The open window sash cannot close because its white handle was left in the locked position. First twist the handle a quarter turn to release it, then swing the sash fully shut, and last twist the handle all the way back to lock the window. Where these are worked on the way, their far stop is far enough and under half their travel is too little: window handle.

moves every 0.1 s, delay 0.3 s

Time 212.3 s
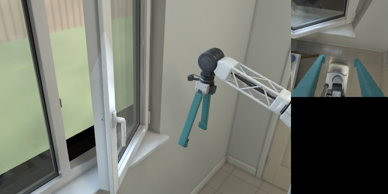C528 R560702528489599507564501577165e663648450

R464488476508495518460
R465486474508495518460
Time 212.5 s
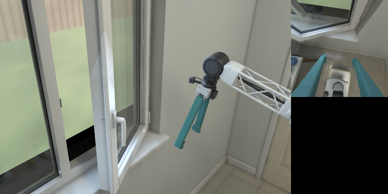C528 R552701523479597512561503579147e671648445

R465483472508495518460
R466482472507494519460
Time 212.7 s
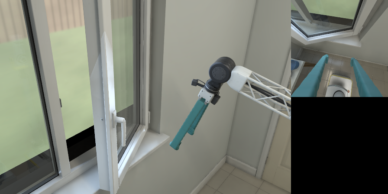C528 R546700519471594516558504581134e679649441

R468480471507494518460
R470479471507494517462
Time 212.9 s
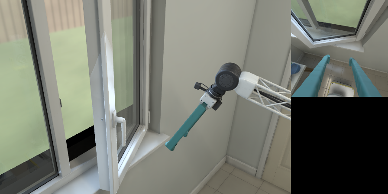C528 R536696513458588523555505584111e688650439

R471479471506494516500
R474479472506494516500
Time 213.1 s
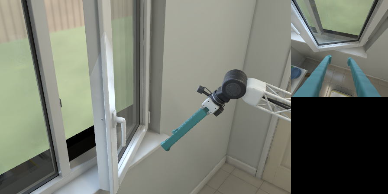C528 R529692507447581526551506586093e696652439

R475478472506494515500
R477478471505495515500
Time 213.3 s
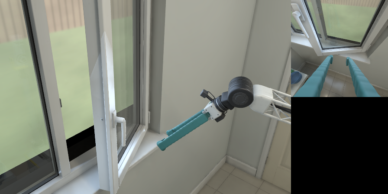C528 R524689502440575529549505587080e704653441

R478478471505495514500
R480477470506494514500
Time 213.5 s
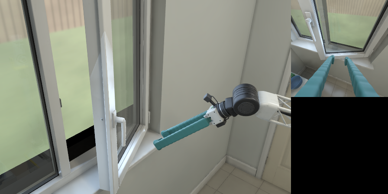C528 R517683495430565531545505589060e710655444

R479476469506494514500
R479476469506494513500
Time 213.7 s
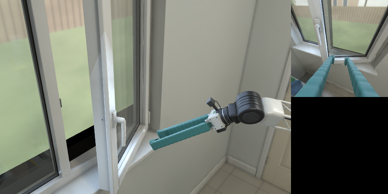C528 R512679489424556532542505590060e715656448

R479476467506494513500
R480475466506494514500
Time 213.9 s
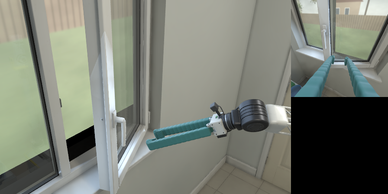C528 R508673483418547533539504592060e718657454

R480476468506494513500
R480479472505495512500
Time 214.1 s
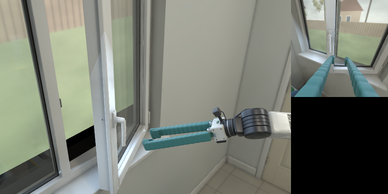C528 R503668477414538532536503593060e719657459

R483486481504496509500
R487493490502497505500
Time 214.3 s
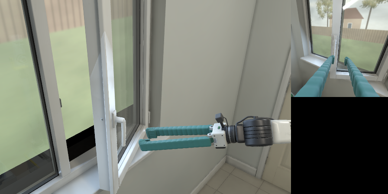C528 R500664471410531532534502594060e718658465

R493497497
hold
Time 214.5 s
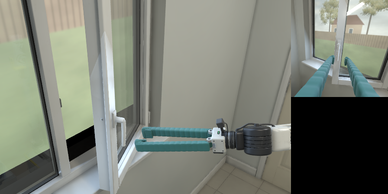C528 R496659465407522531531501595060e716657468

hold
hold
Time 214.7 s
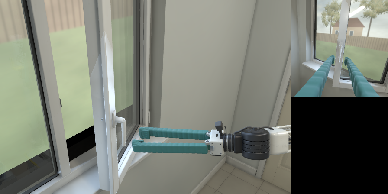C528 R493658463406518529530500595060e714657468

R493501502500500500493
R486503505500500500480
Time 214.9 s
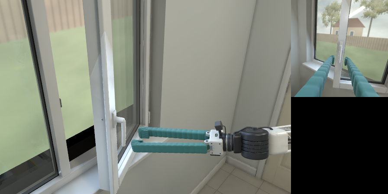C528 R492658463406518529529500596060e714657468

R478505507
R475504509500500501478
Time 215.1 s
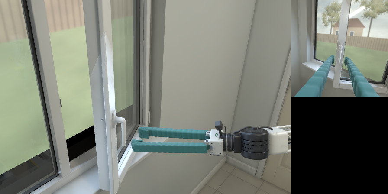C528 R492657463406518529529500596060e715657467

R472506508
R476505507
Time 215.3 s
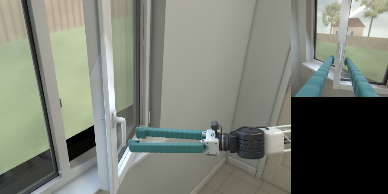C528 R489658464406518529529500596060e712656465

R484503505
R491502503
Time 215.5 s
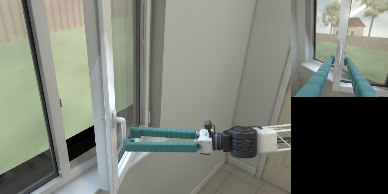C528 R483660466406518528529500596054e709655462

R497500502
hold
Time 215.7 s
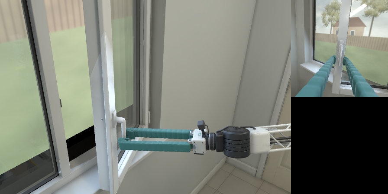C528 R478661467406518528529500596038e704653460

hold
R500499500500500500462
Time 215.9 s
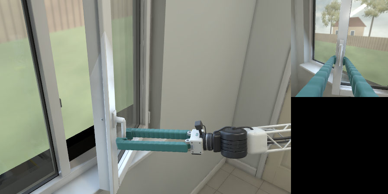C528 R476661468406518528529500596038e703653459

hold
hold
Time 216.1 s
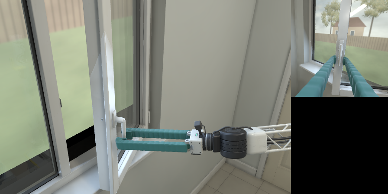C528 R476661468406517528529500596038e702653459

hold
hold
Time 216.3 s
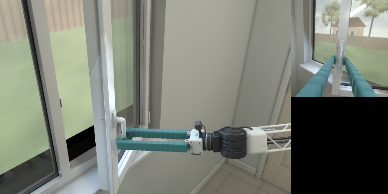C528 R476661468406517528529500596038e702653459

hold
hold
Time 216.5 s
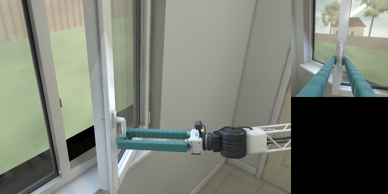C528 R476661468406517528529500596028e702653459

hold
hold
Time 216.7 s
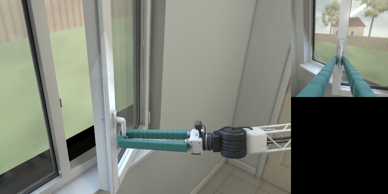C528 R476661468406517528529500596015e702653459

hold
hold
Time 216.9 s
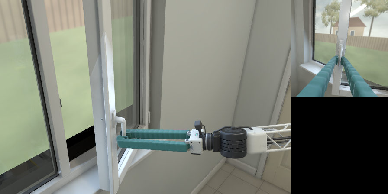C528 R476661468406517528529500596014e702653459

hold
R500500503504500499500
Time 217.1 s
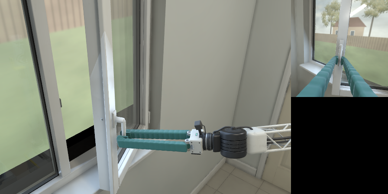C528 R476661468406517528529500596014e702653459

R501500506508500498500
R503499511513501496500
R505498516519501494500
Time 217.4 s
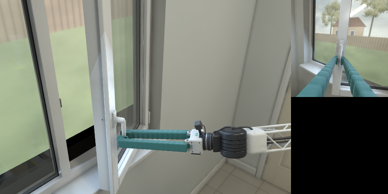C528 R476661468406517528529500596014e702653459

R506497520523501493500
R507495521523502493500
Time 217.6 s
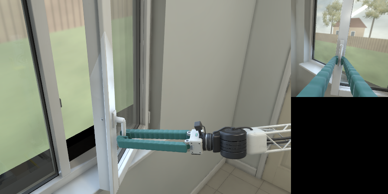C528 R476661468406517528528497596014e702653459

R507494521523502493500
R506492521523502493500
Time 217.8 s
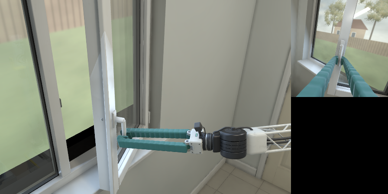C528 R477660470406517530528486595014e703653459

R506491520523502493500
R506489519523502494500
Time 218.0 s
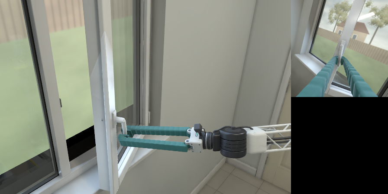C528 R478660473407516532526472592014e703653458

R506488518523502494500
R506487518523502494500
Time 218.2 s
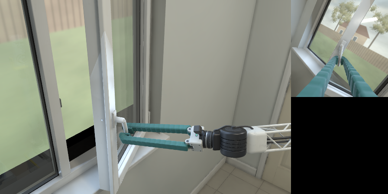C528 R478659475407516533525461589014e703653458

R505485516523502494500
R505484515523502494500
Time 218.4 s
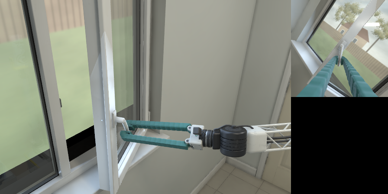C528 R479658478408515536523448582014e703653458

R505483514523501494500
R505482513523501494500
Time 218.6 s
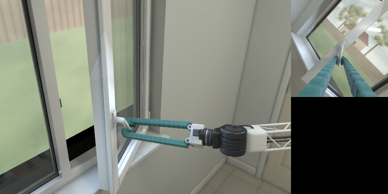C528 R480656481409514538520433572014e703653458

R505481512523502495500
R504480511524502495500
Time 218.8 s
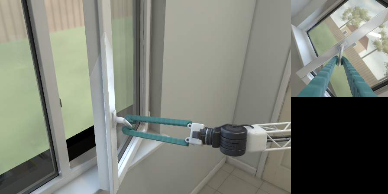C528 R481654483409512540517423562014e703653458

R504479510524501494500
R504478508524501494500
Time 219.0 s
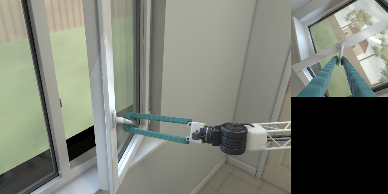C528 R481651485409511541513415550014e704653458

R504478506523501495500
R503479505521501496500
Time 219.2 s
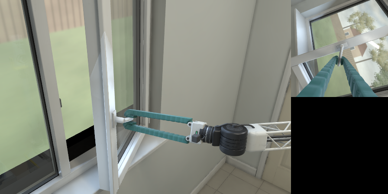C528 R481649486410508543511410541014e703653458

R503482504517501497500
R502482503513501498500
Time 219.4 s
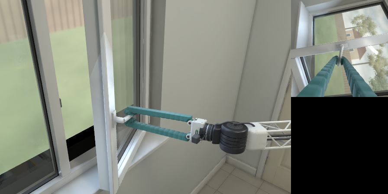C528 R482646487410506544505403524014e703653458

R502485502
R502488501505500500500
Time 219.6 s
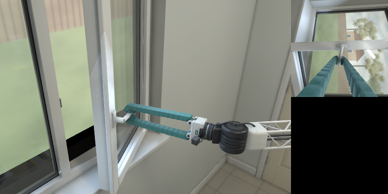C528 R482643488411504544502401512014e703653458

R503490501
hold
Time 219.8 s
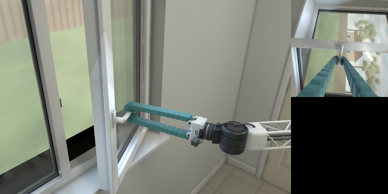C528 R482641488411502545500400504014e703653458

R502491501
R497491502502502501500
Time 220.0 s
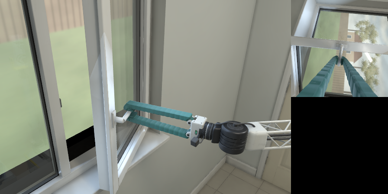C528 R482641488411502545499400503014e703653458

R489491504502504501500
R476492508502506500500
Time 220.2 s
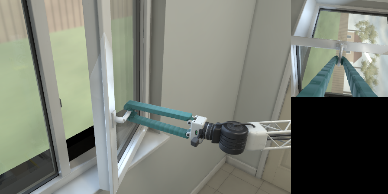C528 R482640488411501545499400502014e703653458

R465493511502506500500
R460493514502508501500
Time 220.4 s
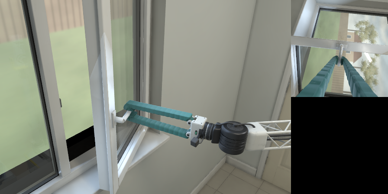C528 R482640489411501546500400502014e702653458

R460493516502510501500
R460493518502509500500
